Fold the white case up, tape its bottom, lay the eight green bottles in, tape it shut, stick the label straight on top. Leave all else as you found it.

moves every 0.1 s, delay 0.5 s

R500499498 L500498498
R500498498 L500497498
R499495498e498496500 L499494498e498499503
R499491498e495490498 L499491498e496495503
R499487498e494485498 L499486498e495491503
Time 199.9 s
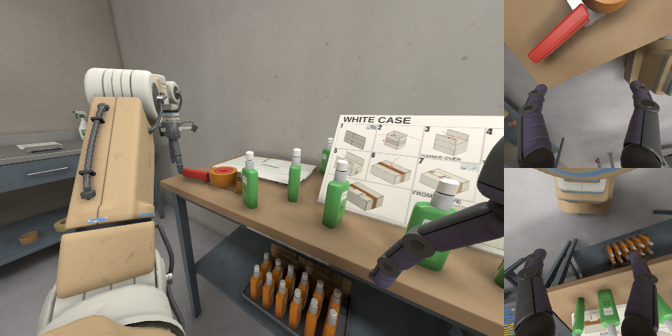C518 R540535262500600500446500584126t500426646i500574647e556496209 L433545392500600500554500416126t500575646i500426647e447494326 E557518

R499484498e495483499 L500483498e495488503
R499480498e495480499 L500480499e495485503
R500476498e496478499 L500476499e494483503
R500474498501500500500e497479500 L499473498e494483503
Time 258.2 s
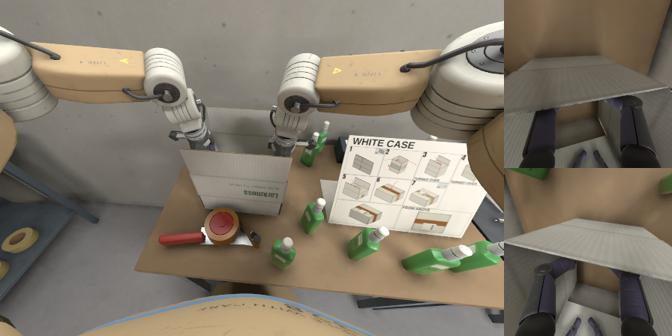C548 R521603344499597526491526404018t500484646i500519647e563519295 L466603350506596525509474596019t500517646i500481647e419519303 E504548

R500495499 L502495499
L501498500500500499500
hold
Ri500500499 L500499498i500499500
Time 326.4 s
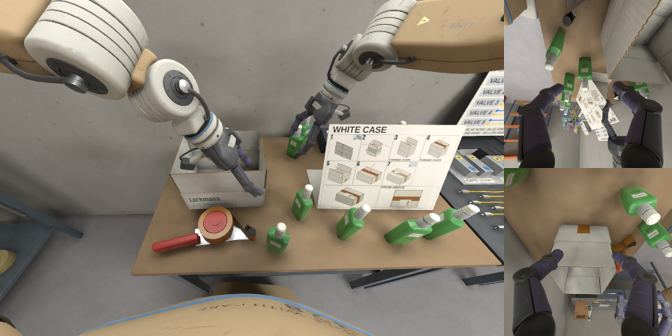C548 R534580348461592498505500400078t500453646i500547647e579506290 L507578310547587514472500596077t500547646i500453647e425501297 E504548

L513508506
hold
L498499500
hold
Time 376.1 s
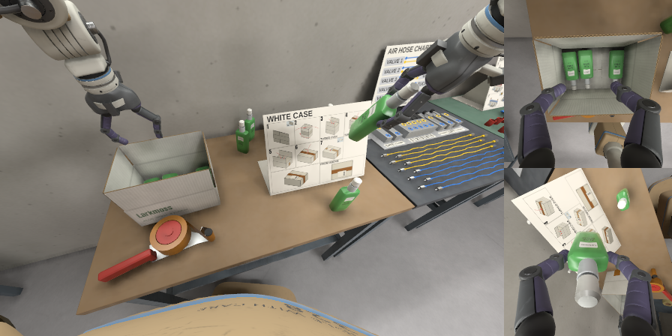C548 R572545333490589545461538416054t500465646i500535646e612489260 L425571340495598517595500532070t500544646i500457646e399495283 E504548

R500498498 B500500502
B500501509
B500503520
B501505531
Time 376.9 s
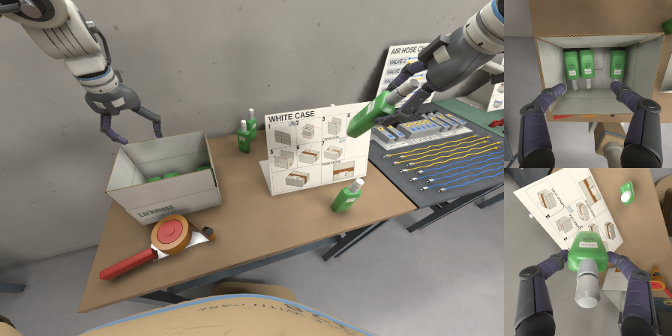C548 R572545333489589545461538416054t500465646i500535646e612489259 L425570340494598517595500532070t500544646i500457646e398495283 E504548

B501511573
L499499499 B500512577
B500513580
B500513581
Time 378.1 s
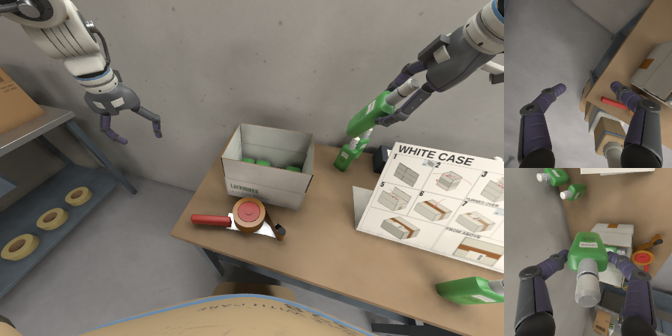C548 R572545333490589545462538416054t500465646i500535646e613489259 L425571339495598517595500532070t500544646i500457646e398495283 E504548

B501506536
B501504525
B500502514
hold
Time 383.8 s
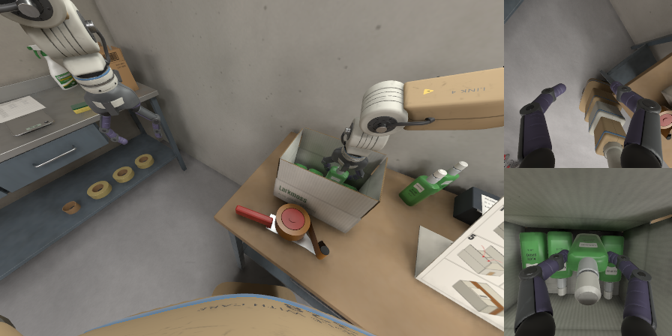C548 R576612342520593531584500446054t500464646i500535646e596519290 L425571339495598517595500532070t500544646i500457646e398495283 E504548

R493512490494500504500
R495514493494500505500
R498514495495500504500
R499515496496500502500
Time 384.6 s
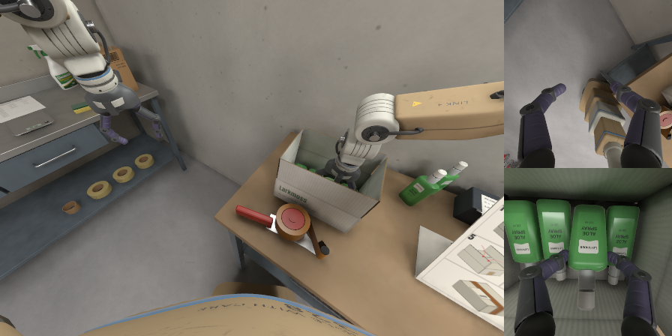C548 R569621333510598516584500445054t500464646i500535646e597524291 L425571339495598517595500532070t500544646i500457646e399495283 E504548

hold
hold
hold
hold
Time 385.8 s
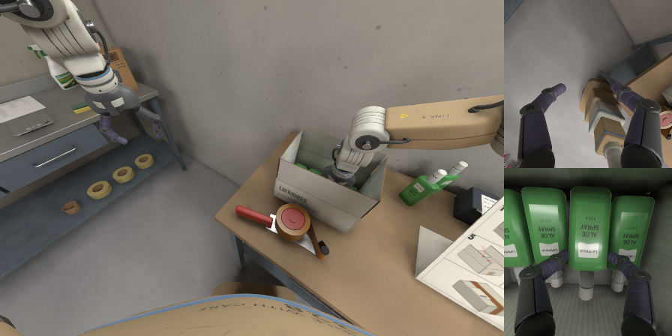C548 R569628333509599515584500445054t500464646i500535646e596528293 L425571339495598517595500532070t500544646i500457646e398495283 E504548

Rt500496500i500504500
Rt500491500i500510500
Rt500490500i500510500
Rt500491500i500510500
Ri500508500
Rt500497500i500507500
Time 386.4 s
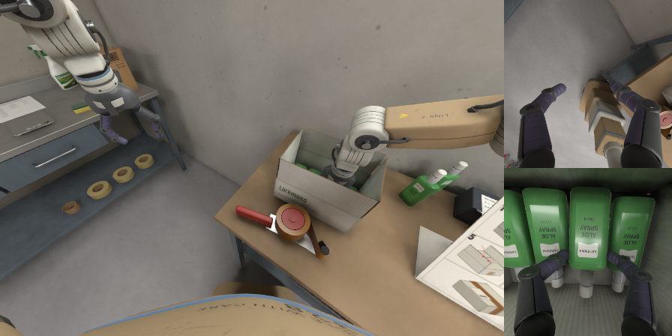C548 R569628333509599515584500445059t500462646i500537647e596528293 L425571339495598517595500532070t500544646i500457646e398495283 E504548

Rt500498500i500507500
Rt500499500i500507500
Ri500507500
R502497498t500501500
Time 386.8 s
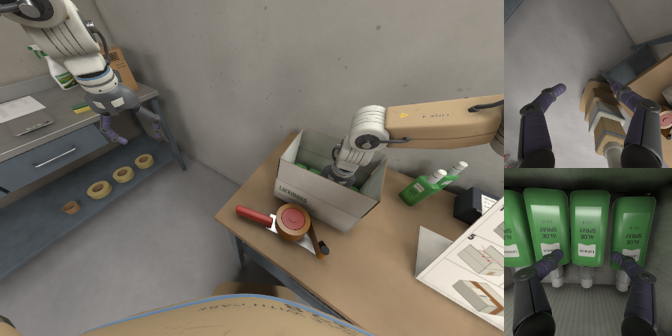C548 R569627333509599515584500445077t500451646i500545646e596528293 L425571339495598517595500532070t500544646i500457646e399495283 E504548

R502492499i500507500
R502482500t500502500
R500470501i500500499
R500459503i500496500
R499451504
R499447505i500497500
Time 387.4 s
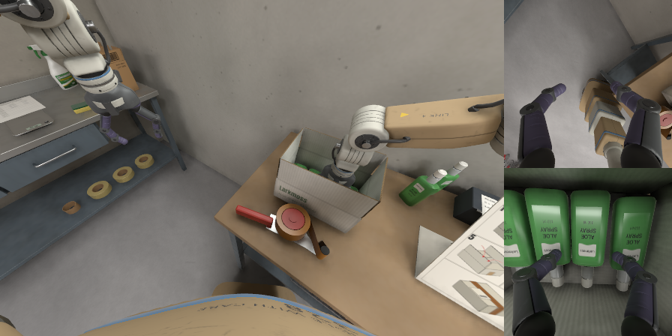C548 R569626333509599514584500445082t500450646i500548647e596527292 L425571339495598517595500532070t500544646i500457646e399495283 E504548

R499445505i500498500
R500446505
R500446505e483467490
R511452503500504500500e489468487
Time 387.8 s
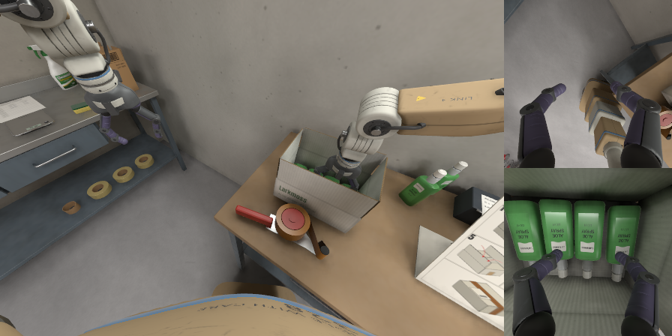C548 R569613335509598515584501445081t500452646i500550646e597518290 L425571339495598517595500532070t500544646i500457646e398495283 E504548

R533467499501510500500
R550482498501514500500
R559492497501516500500
R559499497501516500500
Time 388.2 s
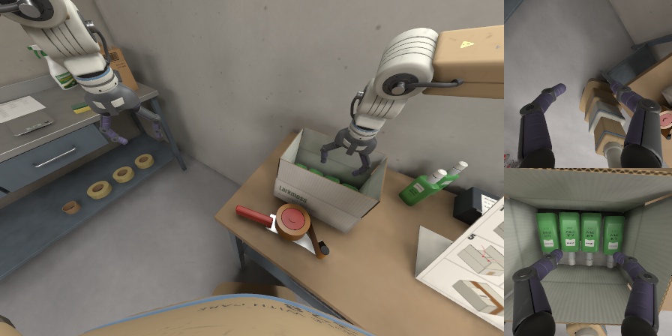C548 R569591337509598515584501446079t500452646i500547646e594505285 L425571339495598517595500532070t500544646i500457646e398495283 E504548

R558503497501516500500
R555507497501515499500
R555510496501515498500
R556512496500515498500
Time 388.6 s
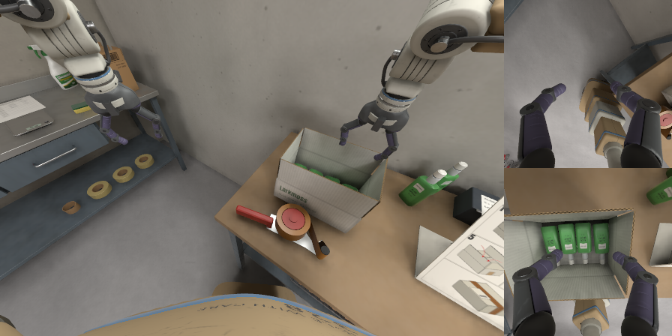C548 R583579338511598515575502434079t500452646i500547646e601500279 L425571339495598517595500532070t500544646i500457646e399495283 E504548

R555514496500515498500
R555516494500516497500
R553516493501517497500
R547514492501517496500
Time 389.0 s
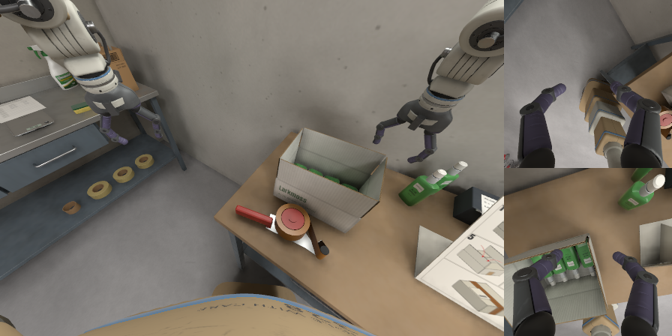C548 R607581337514598513558503419079t500452646i500547646e610504276 L425571339495598517595500532070t500544646i500457646e398495283 E504548

R537511492500515496500
R524507494500511497500
R509502497
hold
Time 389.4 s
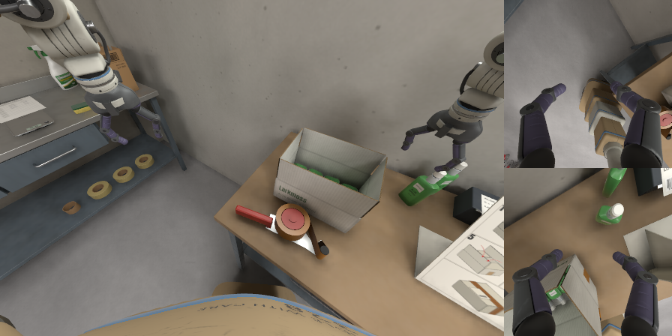C548 R631588336518598509538501408079t500452646i500547646e614511276 L425571339495598517595500532070t500544646i500457646e398495283 E504548

hold
R499498498
R499498498
R498498498
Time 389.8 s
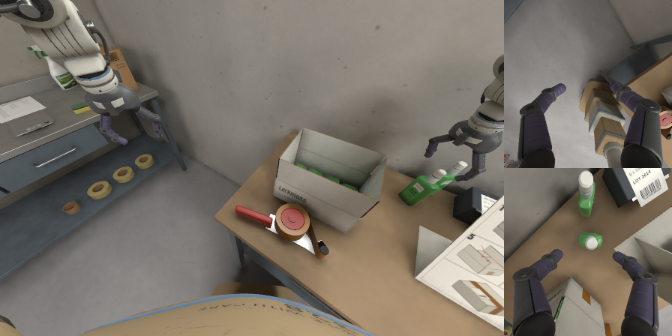C548 R645592333523597505520500402079t500452646i500547646e614515278 L425571339494598517595500532070t500544646i500457646e398495283 E504548

hold
hold
hold
R501508496500501500500
R504519495
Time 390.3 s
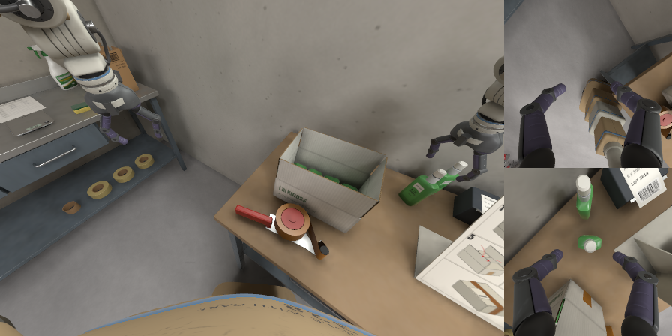C548 R645592333523597505520500402079t500452646i500547646e615515278 L425571339494598517595500532070t500544646i500457646e398495283 E504548

R505528496500501500500
R505531498
R504531499e502529507
R503528499e501527506
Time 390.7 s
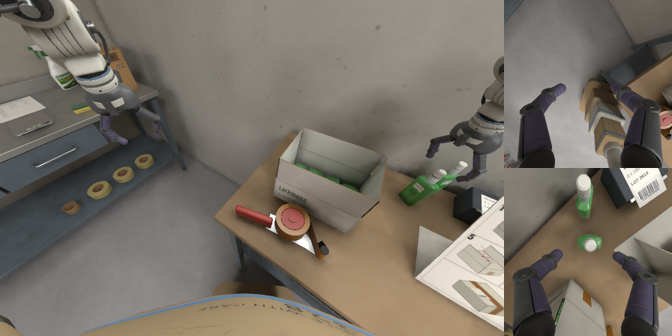C548 R645593333524597505520500402079t500452646i500547646e615515278 L425571339495598517595500532070t500544646i500457646e398495283 E504548

R503523498
R502516499
R500509499
R500505499
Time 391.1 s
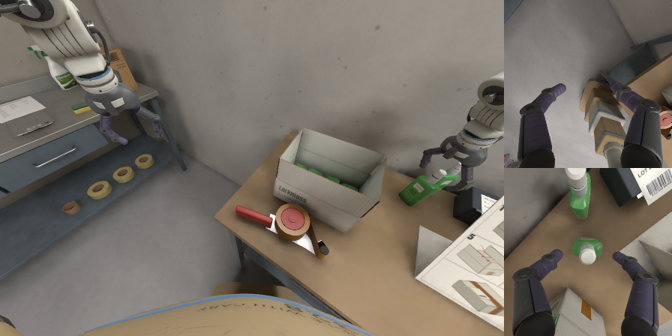C548 R647606333523597504519500402079t500452646i500547646e617524279 L425571339495598517595500532070t500544646i500457646e398495283 E504548

hold
R499499498
hold
hold
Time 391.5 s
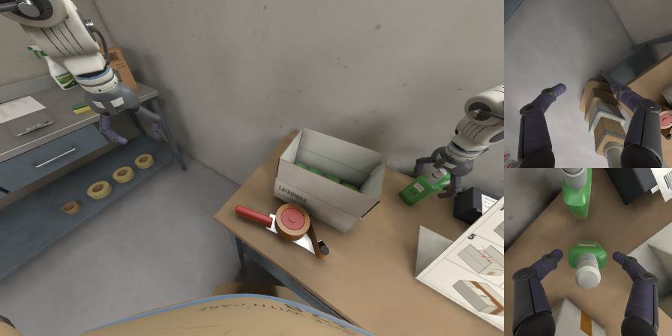C548 R648614333523597504519500402079t500452646i500547646e617529280 L425570339494598517595500532070t500544646i500457646e398495283 E504548

Rt500504500i500495500
hold
Ri500495500
Rt500503500i500495500
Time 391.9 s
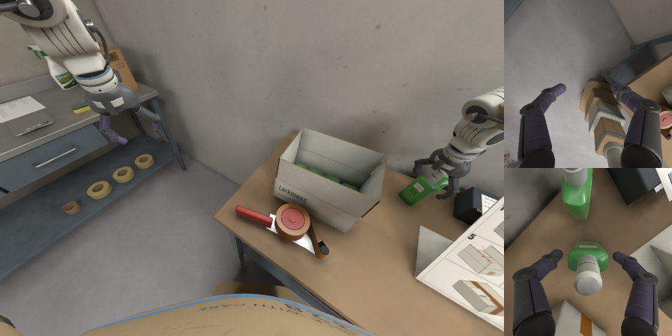C548 R649615333523597504519500402079t500452646i500547646e617530280 L425570339494598517595500532070t500544646i500457646e398495283 E504548

Rt500504500i500495500
Rt500505500i500495500
Rt500505500i500495500
Rt500505500i500495500
Rt500505500i500495500
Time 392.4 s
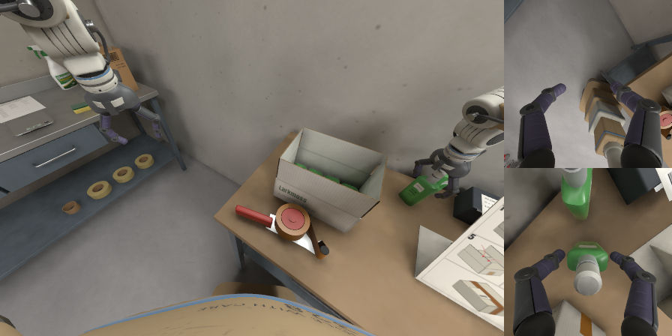C548 R649615333523597505519500402069t500456646i500542646e618530280 L425570339494598517595500532070t500544646i500457646e398495283 E504548

Rt500501500i500499500
Rt500509499i500487498
Rt500517496i500474493
R499498498t500523494i500466489
R499493498i500468490
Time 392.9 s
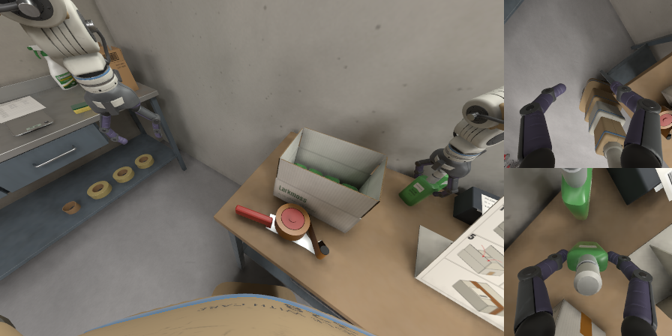C548 R649615333524597505519500402056t500463646i500535646e618530280 L425570339494598517595500532070t500544646i500457646e398495283 E504548

R498487498t500524494i500466489
R498478498
R498470498
R499460498
R496454499
R482454503
R467457507
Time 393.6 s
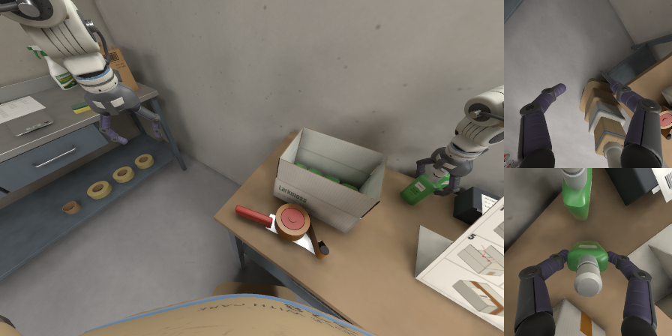C548 R649612333524597505519500402054t500464646i500534646e618527279 L425570339494598517595500532070t500544646i500457646e398495283 E504548

R458459509500497499500
R457460509501495498500
R457460509502492497500
R457461509502490496500
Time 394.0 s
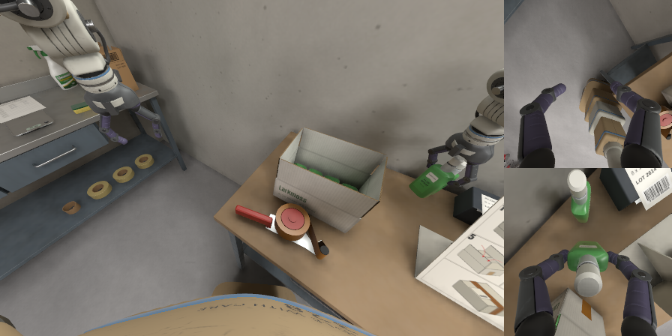C548 R648596333523597505519501402054t500464646i500535646e615518279 L425570339494598517595500532070t500544646i500457646e398495283 E504548

R457463509502488496500
R456464509503487496500e471472499
R454465508503486495500e469470495
R454468507503485495500e469475495
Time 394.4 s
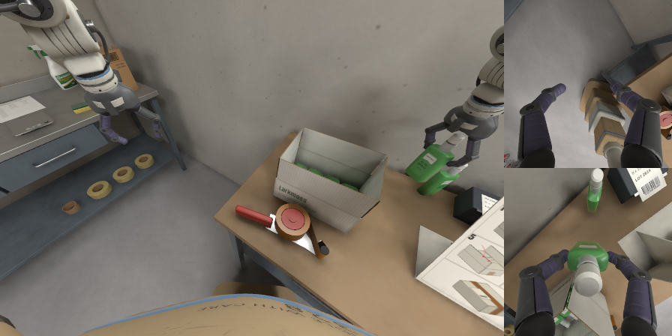C548 R632579338525596508524501403054t500464646i500535646e607508280 L425570339494598517595500532070t500544646i500457646e398495283 E504548

R451473506504483495500e473481495
R449477505504482494500e476486496
R446482504505481494500e478488497
R445488503505481494500
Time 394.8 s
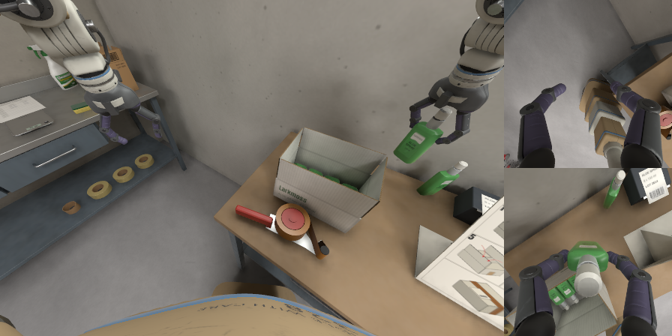C548 R614565343529594516541503409054t500464646i500535646e597495278 L425570339494598517595500532070t500544646i500457646e398495283 E504548

R445496500504482494500
R444501498504482494500
R444505496503486496500
R447507495502491498500e465498502
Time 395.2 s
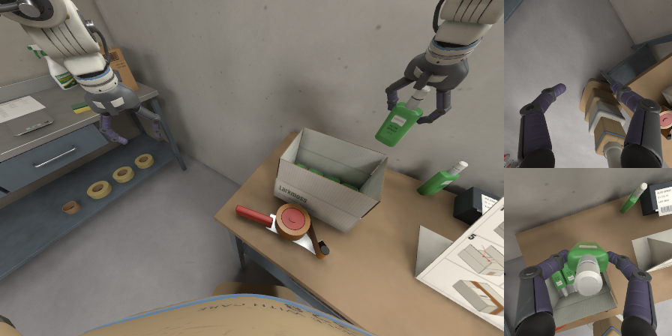C548 R593554347532590529562503422054t500464646i500535646e587488275 L425570339495598517595500532070t500544646i500457646e398495283 E504548

R455508496501495499500e464499502
R468506496e472503503
R483503497
hold
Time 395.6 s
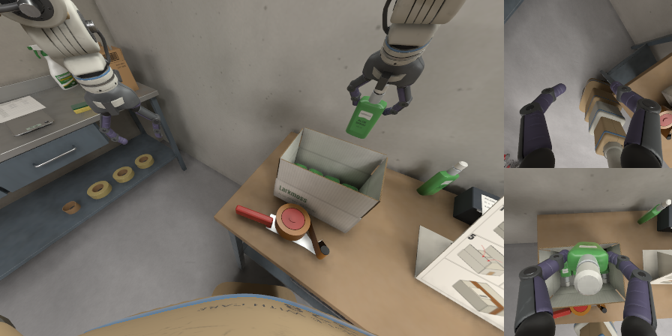C548 R570553347531585543581500441054t500464646i500535646e578485275 L425570339495598517595500532070t500544646i500457646e399495283 E504548

R501499498
hold
R501500499t500522494i500468490
R502510502501500500500t500520495i500470492
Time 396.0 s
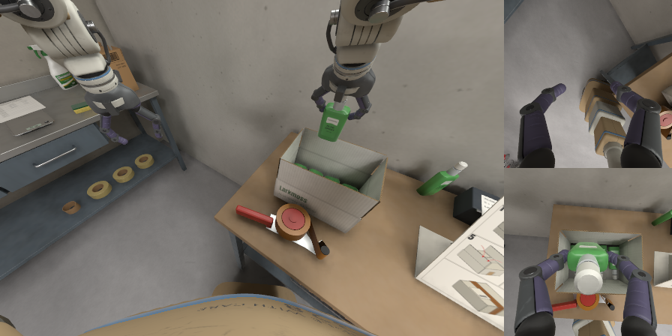C548 R552556346530584546584499446054t500464646i500535646e567485275 L425571339495598517595500532070t500544646i500457646e399495283 E504548

R503523506t500519496i500472493
R503534507501500499500t500518496i500473493
R501540507t500517496i500474493
R500542506i500475494
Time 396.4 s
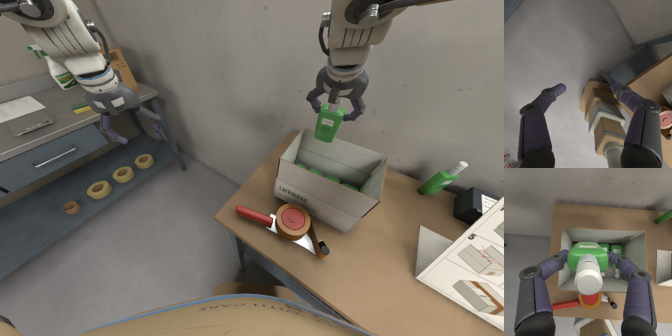C548 R552557346530584546584500446054t500464646i500535646e567486275 L425570339495598517595500532070t500544646i500457646e399495283 E504548

R500543505t500516497
R501542505i500476494
R503540505
R504538505e503531517
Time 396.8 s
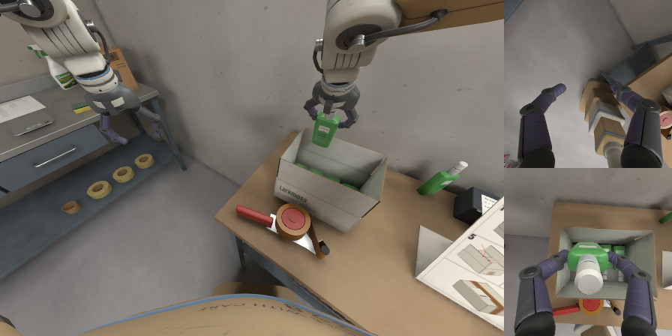C548 R552568349530583546584499446054t500464646i500535646e566492281 L425570339495598517595500532070t500544646i500457646e399495283 E504548

R505533505e506531515
R505526504e506528512
R504520503
R504514503
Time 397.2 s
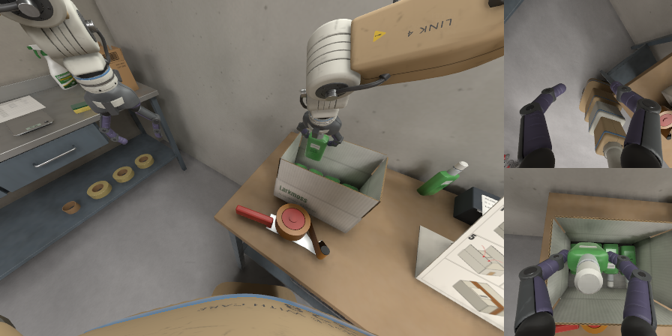C548 R552587352531583546584499446054t500464646i500535646e565503288 L425570339495598517595500532070t500544646i500457646e399495283 E504548

R503511502500500501500e503513504
R498506495496500504500e508512504
R493504486491500507500
R490505481488500508500
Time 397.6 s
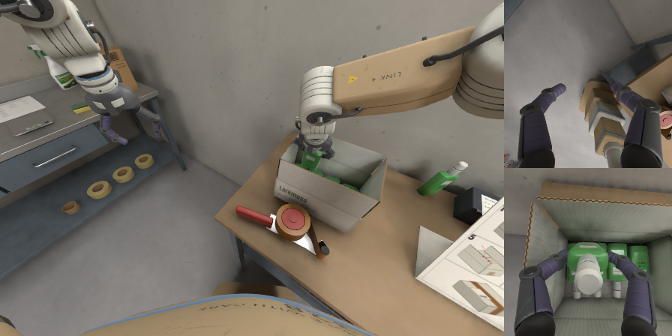C548 R554600355530583546584499446054t500464646i500535646e567514293 L425571339495598517595500532070t500544646i500457646e399495283 E504548

R490508481487500508500
R493510485487500508500
R495512489488500509500
R497513493489500508500
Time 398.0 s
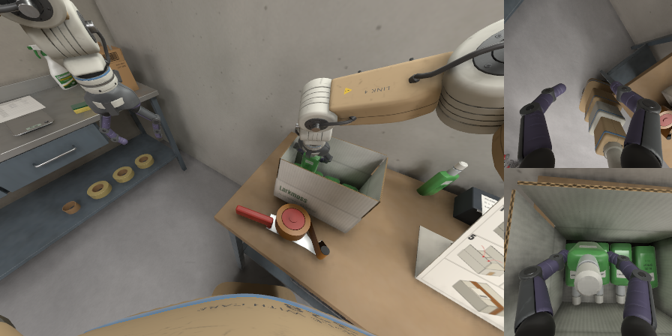C548 R553605355528586543584500446054t500464646i500535646e570518295 L425571339495598517595500532070t500544646i500457646e399495283 E504548

R499515495490500507500
R500517496493500504500
R501519497497500502500
R500519496
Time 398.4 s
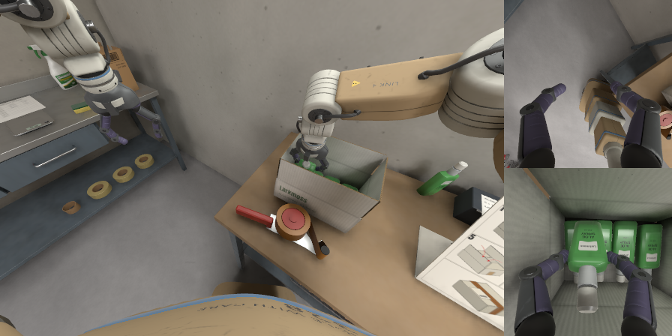C548 R549609348517595526584500446054t500464646i500535646e572520295 L425571339495598517595500532070t500544646i500457646e399495283 E504548

R499519494
R499515494
R500509496
R500505497
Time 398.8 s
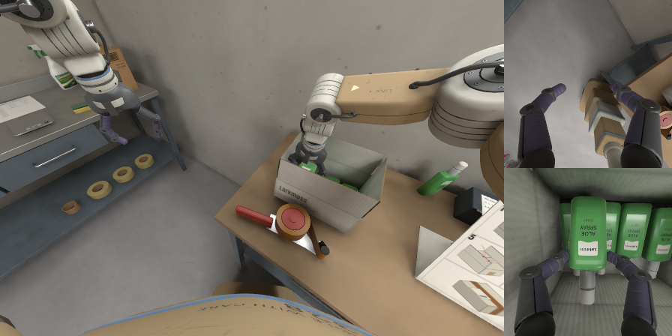C548 R548617346510598514584500446054t500464646i500535646e572526297 L425571339495598517595500532070t500544646i500457646e399495283 E504548

hold
hold
hold
Rt500508499i500488498
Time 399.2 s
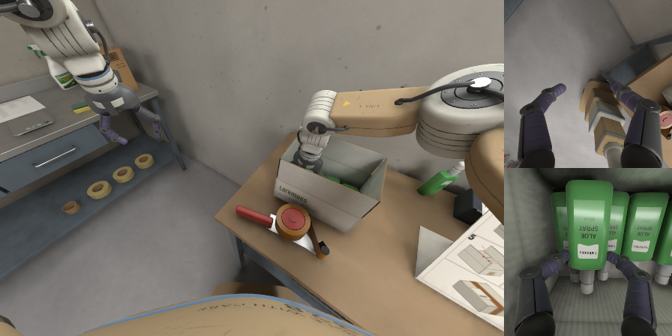C548 R547624345509598515584500446054t500464646i500535646e572530297 L425571339495598517595500532070t500544646i500457646e399495283 E504548

Rt500499500i500499500
Rt500498500i500502500
Rt500496500i500504500
Rt500494500i500507500
Rt500494500i500507500
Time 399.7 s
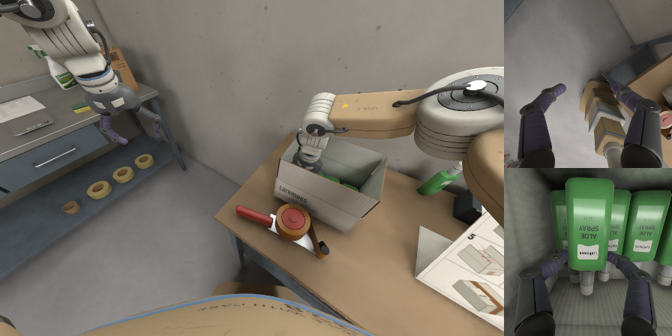C548 R547624345509598515584500446054t500464646i500535646e572530297 L425571340495598517595500532070t500544646i500457646e399495283 E504548

Rt500497500i500504500
hold
R501498499
hold
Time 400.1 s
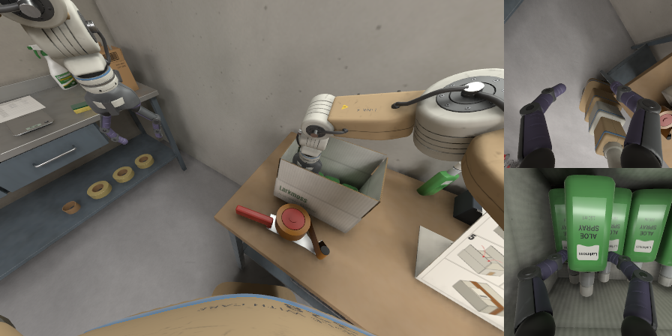C548 R547625345509598514584500446061t500460646i500538646e572531297 L425571339495598517595500532070t500544646i500457646e399495283 E504548

R501495499
R501490499
R502480499
R504469499
R507459499
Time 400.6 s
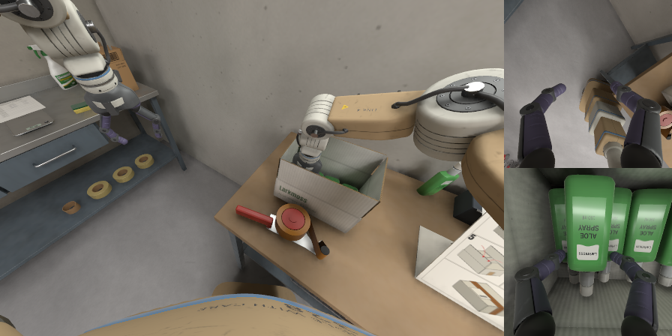C548 R547625345509598515584500446070t500456646i500543646e572531297 L425571339495598517595500532070t500544646i500457646e399495283 E504548

R509451498
R510446498
R511445498
R510445498e497467487
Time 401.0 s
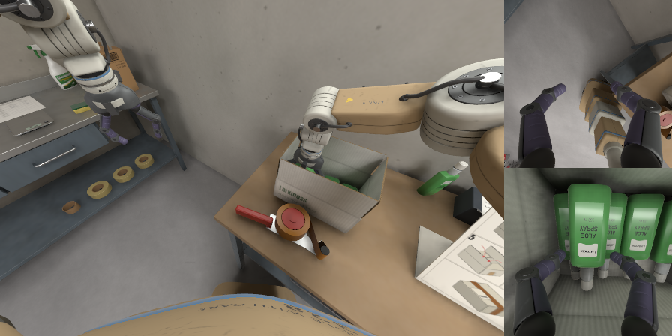C548 R548618345509598515584500446070t500456646i500543646e573526296 L425571339495598517595500532070t500544646i500457646e399495283 E504548

R510446498e492467486
R509451498e490473487
R506461498e489481490
R503468498e486484491
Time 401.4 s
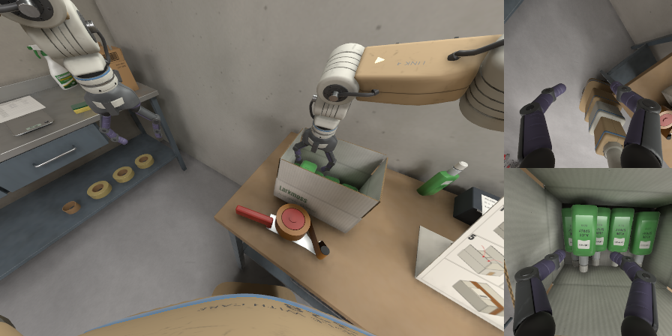C548 R551596345509598515584501446070t500456646i500543646e576512293 L425571339495598517595500532070t500544646i500457646e399495283 E504548

R500470498e483486492
R499476498
R500488498
hold
